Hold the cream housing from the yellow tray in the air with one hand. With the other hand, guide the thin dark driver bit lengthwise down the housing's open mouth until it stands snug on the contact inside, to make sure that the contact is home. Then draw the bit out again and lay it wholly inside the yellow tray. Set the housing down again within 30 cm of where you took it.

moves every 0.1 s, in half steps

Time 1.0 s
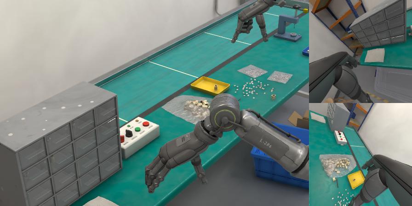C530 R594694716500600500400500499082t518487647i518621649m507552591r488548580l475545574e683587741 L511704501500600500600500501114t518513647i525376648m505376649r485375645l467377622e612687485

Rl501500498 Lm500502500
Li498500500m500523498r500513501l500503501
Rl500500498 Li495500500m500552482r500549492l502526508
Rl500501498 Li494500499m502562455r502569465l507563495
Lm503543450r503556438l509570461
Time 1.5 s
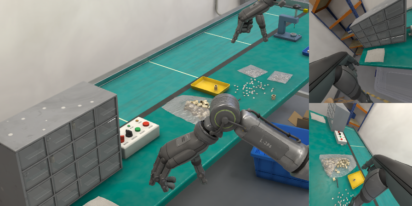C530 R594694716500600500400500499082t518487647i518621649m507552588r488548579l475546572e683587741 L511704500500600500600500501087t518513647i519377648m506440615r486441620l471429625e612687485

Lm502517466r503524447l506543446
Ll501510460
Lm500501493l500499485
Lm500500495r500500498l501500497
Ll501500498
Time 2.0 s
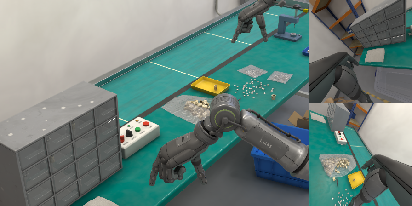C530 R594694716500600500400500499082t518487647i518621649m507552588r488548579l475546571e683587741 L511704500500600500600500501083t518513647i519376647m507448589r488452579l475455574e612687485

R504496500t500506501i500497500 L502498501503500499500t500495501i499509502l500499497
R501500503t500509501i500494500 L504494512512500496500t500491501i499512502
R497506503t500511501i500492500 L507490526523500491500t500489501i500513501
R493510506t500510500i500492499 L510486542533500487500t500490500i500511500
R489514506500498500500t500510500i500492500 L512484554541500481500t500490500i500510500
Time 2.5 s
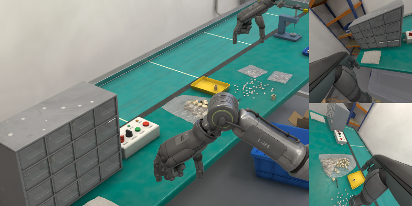C530 R593696717500600500400500499061t518502648i518609649m507552588r488548579l475546571e686592741 L512703506505599512600495501060t518499648i518394649m507448589r488452579l474454572e610686483

R486520510t500510500i500491500 L514484559544502480500t500490500i500510500
R482526508t500511500i500490500 L513482561546502479500t500489500i500510500
R479530511501498503500t500511500i500490500 L513482561546502479500t500489500i500511500
R476534512501496503500t500510500i500490500 L513484563549500478500t500490500i500511500
R473538515t500509500i500490500 L514486563549500478500t500490500i500506500
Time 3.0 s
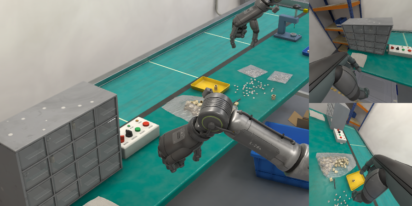C530 R589702720500600500400500497037t518518648i518593650m507552588r488548579l475546571e691612740 L514699520518589542598481496035t518482648i518411649m507448589r488452579l474454572e607682481

R472542517500496500500t500508500i500495500 L514486563548500480500t500490500i500505500
R470542516t500503500i500495500 L514486563548500480500t500498499i500506499l500500499
R470542516500496500500t500503500 L514486565548500480500t500501500i500501500
R470542516t500504499i500493499m500500499r500500499l500500499 L514486565548500480500t500499500i500501500
R470542516502496501500t500501500i499500500m500500501r500500499l501500500 L514486565548502480500t500496500i500504500
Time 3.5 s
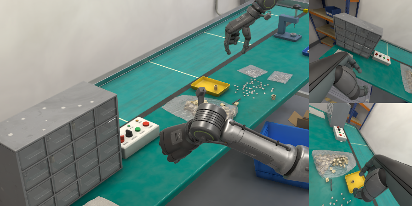C530 R582711723500600500400500495025t518526648i518585649m507552588r488548578l474546571e690632736 L517696535530567568595471488028t518477648i518414649m507448588r488452579l474454571e606682481

R469544518i500501500m500500501r500500501 L514488565548502480500t501482497i502518496m500500497r500500497l501499498
R468542518501496503500t500499500i500502500r500500501 L514488563548500480500t500499500i499500500m500501500r500500499l501500500
R468544518 L516490564546500479500t500503501i499494501m500500501r500500501
R468542516500496500500 L516490566546500479500
R470544516 L517490568546500479500
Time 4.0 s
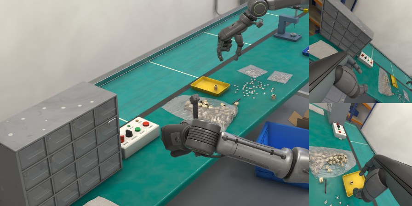C530 R575720727500600500400500492027t518525648i518587649m507552589r488548579l475546571e685647731 L520693549538537585590464476023t518473648i518416649m507448589r488452579l475454571e606683485

R470542516500496500500 L515490568548500480500
R469542518 L515490568548500480500
R469542518 L517490568548500480500
R470544516502498501500 L517490568546500479500
R470544516502496501500 L518490571546500479500
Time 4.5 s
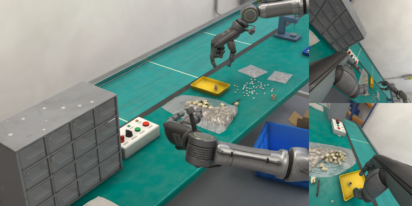C530 R569730731500600500400500490027t518525648i518587649m507552589r488548579l475546571e677657726 L523689564541502591585462463024t518473648i518416649m507448589r488452579l475454571e608686494

R473544515 L518490571546500479500
R475544514 L518490571546500479500
R479544511502498501500 L518490571546500479500
R485544507 L518490571546500479500
R490540505 L519490574546502479500
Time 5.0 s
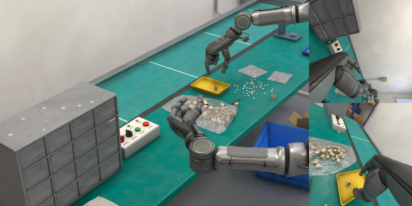C530 R564739734500600500401500488027t518525648i518587649m507552589r488548579l475546571e670665721 L525686579539467586579464450024t518473648i518416649m507448589r488452579l475454571e610687505

R497538501 L519490574546502479500
R500532500 L518488571544500480500
R503528499 L518490565541500483500
R503520499 L514490553534500485500
R501514498 L511492538523500490500
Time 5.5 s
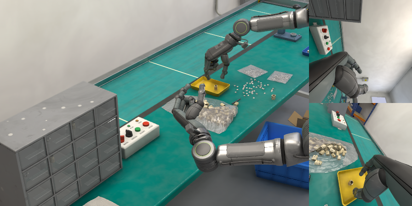C530 R563746734500600500401500488027t518525648i518587649m507552589r488548579l475546571e667669717 L528683592534439572575471440024t518473648i518416649m507448589r488452579l475454571e610686518

L507494522514500492500
R501502496
L504498501503500499500
hold
hold
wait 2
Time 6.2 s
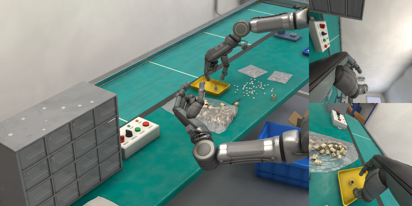C530 R563747734500600500401500488027t518525648i518587649m507552589r488548579l475546571e667670717 L528683594532436569574472439024t518473648i518416649m507448589r488452579l475454571e610685521

L503496497
R503494497 L506494496
hold
R503494497
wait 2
R502504494499498502500t500502500i500498500
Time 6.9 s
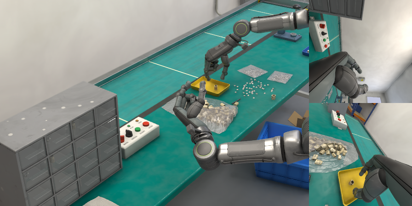C530 R563746734500600500401500488027t518525648i518587649m507552589r488548579l475546571e667670717 L529683593532436569574472439024t518473648i518416649m507448589r488452579l475454571e611686521

R502510490t500505500i500495500
R501520485500496500500
R499526485500496500500t500504500i500495500
R501532485500496500500t499503500i499495500
R500534489500496500500t499503500i499495500
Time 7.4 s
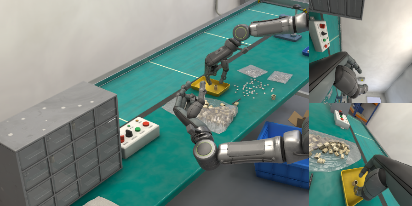C530 R563752732500600500401500486017t518531648i518580649m507552589r488548579l475546571e666672715 L529683593532436569574472439024t518473648i518416649m507448589r488452579l475454571e611686521

R501530492t500504500i500495500
R501522496t500504500i500494500
R503512497t500504500i500494500
Rt500504500i500494500
Rt500504500i501494500
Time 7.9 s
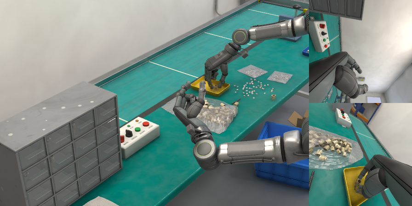C530 R563756731500600500401500485007t518537648i519571650m507552589r488548579l475546571e664675712 L529683593532436569574472439024t518473648i518416649m507448589r488452579l475454571e611686521

Rt500504500i501494500
Rt500504500i501494500
Rt500502500i500496499r500500499
Rt501508498i501492497m500500497r500500497l500500498
Rt501514495i502487494m500500496r500500496l500500497
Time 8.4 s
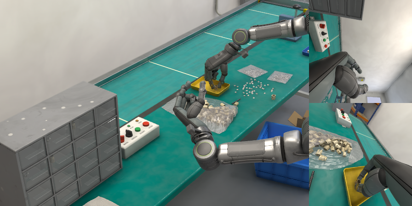C530 R563756731500600500401500485003t518539648i519567650m507552587r488548577l475546570e664675712 L529683593532436569574472439024t518473648i518416649m507448589r488452579l475454571e611686521

R501486498t502515495i503486495m500500496l501500497
R501472498t502516495i503485495m500500496r500500496l501501497
R503458499t501515496m500500496l501501497
R503452497t501510497i501489496m500500496r500500497l500500497
R503462499t500506499i500492498m500500496r500501497l500500497
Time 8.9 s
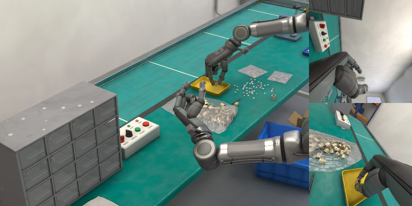C530 R563750731500600500401500485002t518540648i520567650m507552580r489548572l475547565e666672714 L529682593532436569574472439024t518473648i518416649m507448589r488452579l475454571e611686521

Rm500500496r500501497
Rt501507498l500501498 L503498497
Rt501508498m500501498r499501498
hold
hold
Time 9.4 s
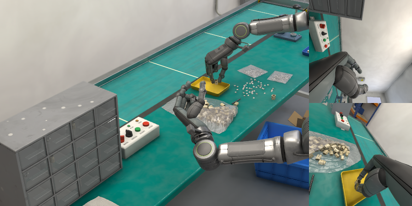C530 R563748731500600500401500485003t518539648i519567650m507553577r488549569l474548562e667671715 L529683593532436569574472439024t518473648i518416649m507448589r488452579l475454571e611686521

R503470497i501493497r500502499l500501499
R502442494
R498410484499498502500
R494394466497496503500
R487390439492492503500
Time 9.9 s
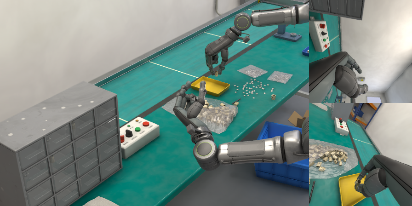C530 R562735728499600499401499484003t518539648i519567649m507553577r488551568l474549562e670666720 L529683593532436569574472439024t518473648i518416649m507448589r488452579l475454571e611686521

R481398414490488505500t501510497i501492497
R476410395487484506500t501511497i502490497m500500499r500500499
R473420385486482508500t501512496i502489496m500500498
R471424380486482510500t501513496i502487495r500501499l500501499
R472428376484482509500t501514496i502485495
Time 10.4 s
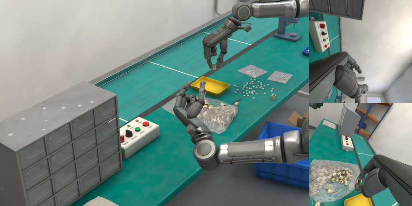C530 R557718707495599491404492473003t518540648i519566649m508553575r488551567l474550561e669662723 L529683593532436569574472439024t518473648i518416649m507448589r488452579l475454571e611686521

R470430375484482509500t502515496
R470432375485480507500
R470432375486480508500i503485494
R470432375486482508500t501513496i502487495
R470432375486482510500t501511497i502488496
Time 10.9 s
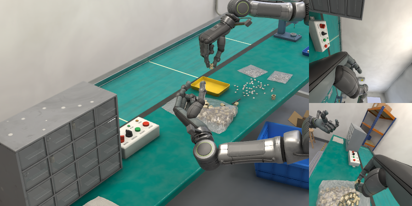C530 R551705682491598481409484462002t518540648i519566649m508553575r488551567l474550561e662667719 L529683593532436569574472439024t518473648i518416649m507448589r488452579l475454571e611686521

R470430375484482509500t501510497i502490497
R470430377484480509500t500507498i501493498
R470432377486482508500m500500501
R470432377486482508500r500499501l501499501
R469432375486482510500t501507498
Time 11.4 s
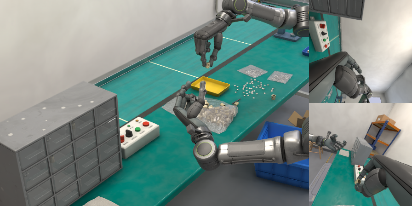C530 R544691657489595470415475453003t518539648i519567650m508553576r488551568l474549561e650674710 L529683593532436569574472439024t518473648i518416649m507448589r488452579l475454571e611686521

R470430375486482510500
R470430375486482510500
R470432377486482508500
R468432376486480508500
R469432375486480510500
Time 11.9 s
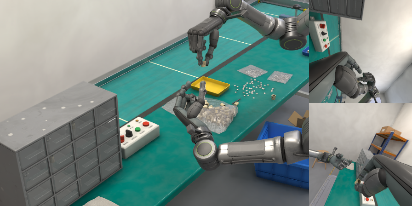C530 R538678632488591459423466446003t518539648i519567650m508553576r488550568l474549562e634681695 L529683593532436569574472439024t518473648i518416649m507448589r488452579l475454571e611686521

R469432375486480510500
R470432375484482509500
R470438377486482508500
R473470385489486506500
R478508395492490505500
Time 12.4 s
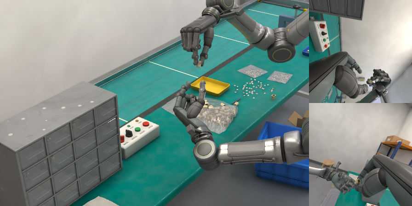C530 R532668607489586450432457440003t518539648i519567650m508553576r488550568l474549562e617684675 L529683593532436569574472439024t518473648i518416649m507448589r488452579l475454571e611686521

R484536419t500508498i501492497m500500501
R492542443t500507498
R497532469t501509498i502491497
Rt501507498i501493498
hold
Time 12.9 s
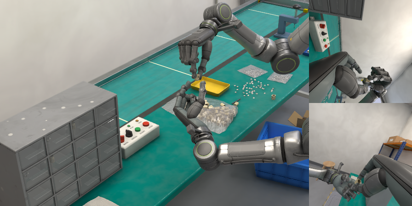C530 R530674598489585448434455440003t518540648i519567650m508553577r488550568l474549562e618689661 L529683593532436569574472439024t518473648i518416649m507448589r488452579l475454571e611686521

hold
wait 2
R500502496500498500500 Lt500494500i500503500
R498506495498498499500 Lt500493500i500505500
R495512492 Lt500493500
R495514490 Lt500494500i500505500
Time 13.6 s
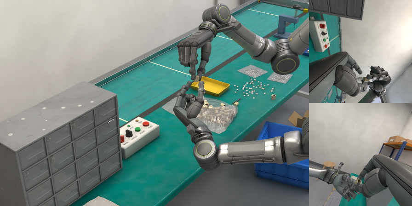C530 R529675597490585448434455440003t518540648i519567650m508553577r488550568l474549562e617689660 L529683593532436569574472439015t518467648i518419649m507448588r488452579l475454571e611686521

R496516488498500499500 Lt500495500i500505500
R499516487 Lt500495500i500505500
R501516487 Lt499495500i500505500
R500512489 Lt499495500i500505500
Lt500499500i500505500
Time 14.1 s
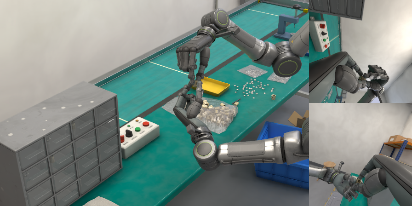C530 R529679595490584447434455440003t518540648i519567650m508553577r488550568l474549562e618691657 L529683593532436569574472439004t518460649i519427649m507448589r488452579l475454571e611686521

Li500506500
Li500506500
Lt500496499i500503499
Lt501489497i501507497m500500498r500500498l500500499
Lt501484495i502512495m500500496r500500496l500500497
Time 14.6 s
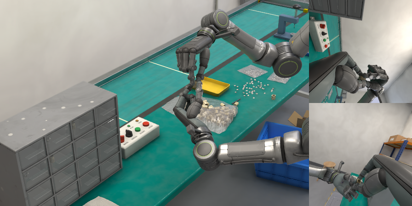C530 R528679595490584447434455440003t518540648i519567650m508553577r488550568l474549562e618691657 L529683593532436569574472439002t518459648i519431649m507448588r488452578l475454570e611686521

Lt502483495i503514495l501500497
Lm500500496r500500496l501499497
Li502514495m500500496r500500497l501499497
Lt502485495m500500496r500500497l501499497
Lm500500496r500499497l500499497
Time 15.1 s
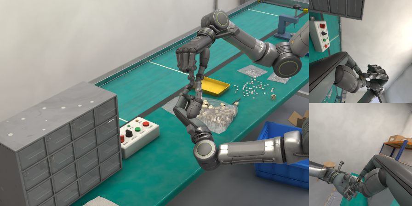C530 R528679595490584447434455440003t518540648i519567650m508553577r488550568l474549562e618691657 L529683593532436569574472439000t517458648i519431649m507448582r488452573l475453565e611686521

hold
Lm500500497r500499497l500500497
Lm500500497r500499497l500499498
R503500497
Lm500499497r499499498l500499499
hold
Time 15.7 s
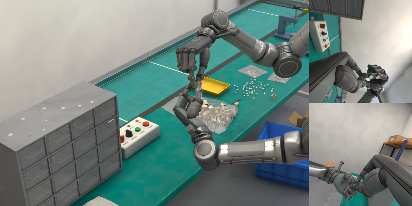C530 R528679595490584447434455440003t518540648i519567650m508553577r488550568l474549562e619691657 L529683593532436569574472439001t517458648i519431649m508447575r488450567l474451561e611686521

hold
Rt500505499i501495498 Lt503485495r500498499
Rt500493502i499510502m500499502r500500501
Rt499472503i498526503m500499506r500499502l501499502
Rt499462502i497546500m500499504r500497504l500499502
Rt501460498i499543496m500497506r500498507l501498506
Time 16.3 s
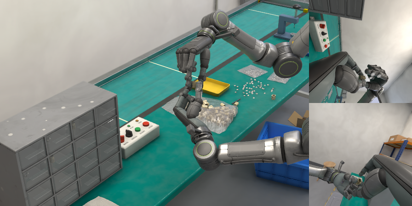C530 R529680595490584447434455440042t517514651i517596653m508552581r488549570l474548563e619691657 L529683593532436569574472439001t518457648i519431649m508446575r488449567l474451561e611686521

Ri501526496m500498505r500500505l500499504
Rt501486497i502512497m500501506r500500505
Rt500494498i501504499l500500502
Rr500500503
R505488504t500505501i500495501l501500503
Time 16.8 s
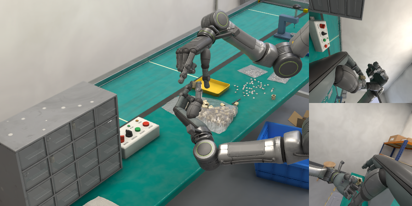C530 R529680595490584447434455440083t518487647i518624648m508552588r489548578l474547569e619691657 L529683593532436569574472439001t518457648i519431649m508446575r488449567l474451561e611686521

R507470515t500509501i500491501
R512452535501502498500t500511501i500490501
R520438555501506498500t500509500i500491500
R532452574504514495500i500491500
R543484589505524491500t500504500i500490500
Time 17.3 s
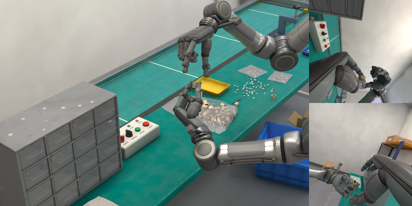C530 R531671603489585448432456442061t518502648i518608649m508552588r489548579l475547571e618687667 L529683593532436569574472439001t518457648i519431649m508446575r488449567l474451561e611686521

R554520595509534488500t500505500i500490496
R555546596509538486500t500508500i500489490
R557560592509540486500t500509497i500490485
R555566592509542486500t500510490i501491485
R556568590509542486500t500510485i501492491
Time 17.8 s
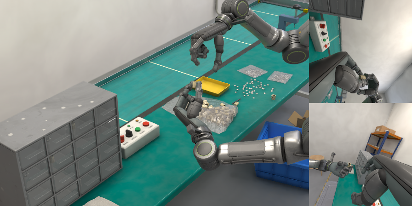C530 R541680623485588456415465460039t518514645i519589633m508552588r489548579l475547571e635689683 L529683593532436569574472439001t518457648i519431649m508446575r488449567l474451561e611686521

R556568590509542486500t501509483i502491496
R556568590510542485500t501509489i501490499
R555566592510542485500t501509495i501490500
R555566592510540485500t501509499i500495500
R555568592512540485500t501507500i501495500
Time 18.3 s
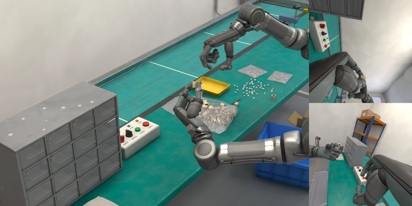C530 R551694642483593467404476485017t520529628i521576630m508552588r489548579l475547571e656690692 L529683593532436569574472439001t518457648i519431649m508446575r488449567l474451561e611686521

R556568590512540485500t501506500
R554568589511542487500t500507500
R553568591509542486500t500499499i500498499m500500499r500500499
R553568591509542486500t500498500i499500500m499500500r499500500
R552568593512542485500t500501500
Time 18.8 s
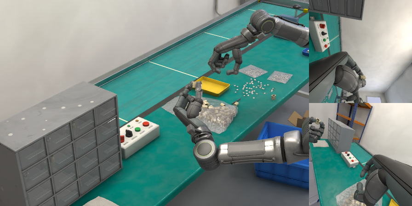C530 R561708662484596477402486511010t520534628i521572629m507552588r488548578l475547571e673688697 L529683593532436569574472439001t518457648i519431649m508446575r488449567l474451561e611686521

R553568591512542485500m500500501
R553568591512542485500
R553568591510542485500t501502499i501496499m500500499r500500499l500500499
R553568591510542485500t500501500i500499500m499500500r501500500l500499500
R552568593512542485500t500501500i500499500m499500500
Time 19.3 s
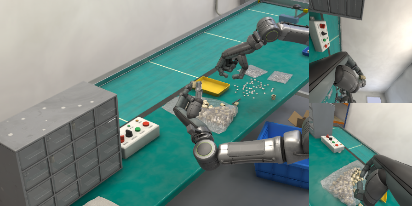C530 R571722681489599488408494539006t521538628i522571629m507552588r488548578l475547570e684687698 L529683593532436569574472439001t518457648i519431649m508446575r488449567l474451561e611686521

R552568593512542485500t500501500i500502500m500500501l500500501
R552568593512542485500t500501500i500501500
R550572588511540487500
R546580582509538486500
R539590566509532488500
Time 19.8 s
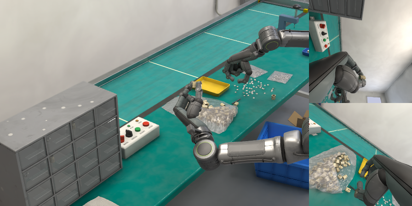C530 R581737700496600497422499563006t521539628i522572629m507552589r489548579l474547571e690686698 L529683593532436569574472439001t518457648i519431649m508446575r488449567l474451561e611686521

R526596544
R515590523504512495500
R506576507
R503552499502502501500
hold
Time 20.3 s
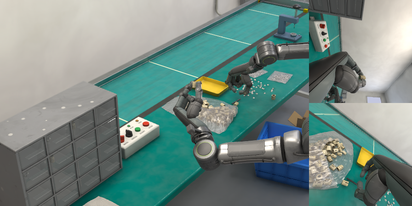C530 R585754706500600500429500570005t521539628i522572629m507552589r489548579l474547571e690691691 L529683593532436569574472439001t518457648i519431649m508446575r488449567l474451561e611686521

hold
R503502499
hold
hold
R496510494
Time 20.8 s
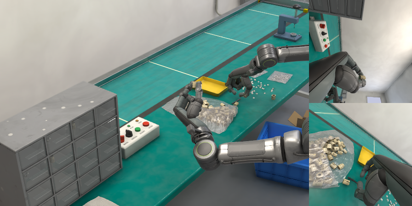C530 R585756706500600500429500570005t521539628i522572629m507552589r489548579l474547571e690692690 L529683593532436569574472439001t518457648i519431649m508446575r488449567l474451561e611686521

R494522489
R492534488
R494538489
R496532494
R500522496
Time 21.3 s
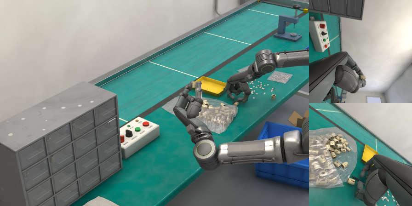C530 R583762705500600500429500570005t521539628i522572629m507552589r489548579l474547571e688695685 L529683593532436569574472439001t518457648i519431649m508446575r488449567l474451561e611686521

R501510498
hold
hold
Ri499501501
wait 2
Rt500503500i500498501
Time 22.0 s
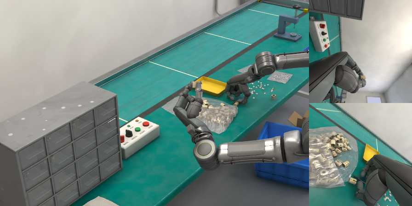C530 R583763705499600500428500570005t521539628i521572629m507552589r489548579l474547571e688695685 L529683593532436569574472439001t518457648i519431649m508446575r488449567l474451561e611686521

Rt500505500i500496501 Lt501486496i502515495
hold
Rt500503501i500496501
R503502497t500503501i500496501
Rt500503500i500496501
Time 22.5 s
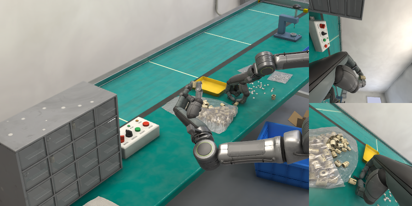C530 R583763705499600500428499570000t521545628i522567630m507551589r489548579l474547571e688695685 L529682593532436569574472439001t517458648i519432649m508446575r488449567l474451561e611686521

Rt500504500i501495501
Rt500504500i501495500
Rt500500499i500500499
Rt500502498i500498498m500500497r499500497l501500497
Rm500500496
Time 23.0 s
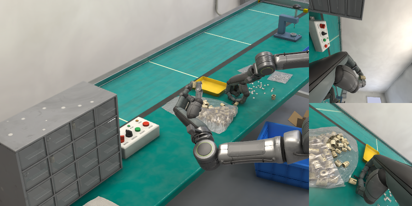C530 R583763705499600500428499570000t521547627i522565629m507552587r488548577l475547570e688695685 L529683593532436569574472439001t517458648i519432649m508446575r488449567l474451561e611686521

Rm500500496r500500496l501500497
R504498500m500500496r500500497l501500497
R504492500t501503499m500500496r500500497
R504486500m500500496r500500497l500501497
R503478499m500500496r500501497l500501497
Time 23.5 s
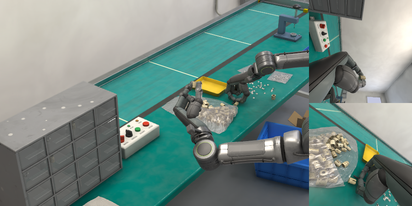C530 R583762705500600500429500570000t521547628i522565629m507552580r488548572l475547565e688695685 L529683593532436569574472439001t517458648i519432649m508446575r488449567l474451561e611686521

R501468498
R501458498m500501497r500501498l500501498
R501458496
Ri500497499r499501498
R503484499
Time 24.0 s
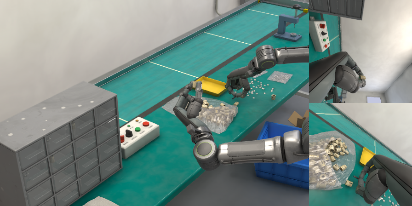C530 R583756704500600500429500570000t521547628i522564629m508553577r488549569l474549563e689693688 L529683593532436569574472439001t517458648i519432649m508446575r488449567l474451561e611686521

R503494499
hold
Lt503485495
R501492498t500505498i501495497m500500501r500501500 Lt503482494i503518493
R501470498t501511495i502489494r500501501 Lt504471489i505528487m500500501r500500501
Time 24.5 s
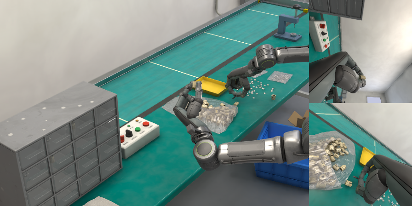C530 R583755705500600500429500570000t521548628i522564630m508553577r488550569l474549562e689693688 L529683593532436569574472439001t518457648i519432649m508446575r488449567l474451561e611686521

R501440498t502512493i503488492 Lt505467486i507532484
R497408490494500504500t502513493i503487492 Lt505466485i506533483r499500500
R491386479486498508500i503486491r500500499 Lt504473490i505527488m500500499r499500499
R482386463473496513500t502514492 Lt503481494i504519493m500499498r500499498l500499499
R473396447463494518500i503485491 Lt502485495i503516494
